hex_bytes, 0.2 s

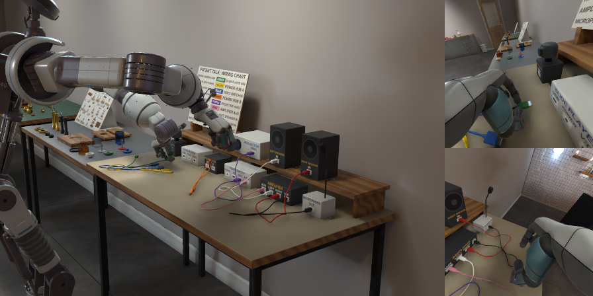R 10 534 1968, 21 97 15, 58 0 -82, 20, tips 24 30 133, 25 86 135, 9 54 93. L -268 751 2585, 23 93 30, 70 6 -71, 3, tips 25 -40 133, 29 -71 136, 9 -56 77. Base. Camera 1571, 0 26 97, 100 0 0

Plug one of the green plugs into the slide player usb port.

800800800800800800D4B80080080080080080080080080082F80B8148037F7811FFF800800800800800800800800800800800800
